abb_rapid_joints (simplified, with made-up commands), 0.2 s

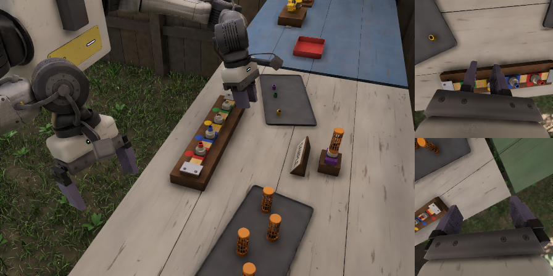R joints 87 77 -75 130 80 -94 -109, 419 -372 204, 29 -11 -95, -35 -94 0, 94. L joints 71 29 -71 107 -118 94 57, 538 82 116, 30 -9 -95, -25 -97 1, 28. Torso joints 250. Camera 728 -689 628, -28 72 -63, 93 36 0
T_ROB_R: MoveAbsJ [86.7,77.0,-74.6,130.0,80.1,-94.4,-108.5], v10, fine, tool0;
T_ROB_R: g_MoveTo 94.0;
T_ROB_L: MoveAbsJ [71.4,29.5,-70.7,107.3,-118.4,93.7,56.7], v10, fine, tool0;
T_ROB_L: g_MoveTo 28.2;
Set_torso [249.6];

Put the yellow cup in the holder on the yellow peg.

T_ROB_L: MoveAbsJ [70.3,33.5,-70.1,102.9,-119.2,90.9,53.6], v300, fine, tool0;
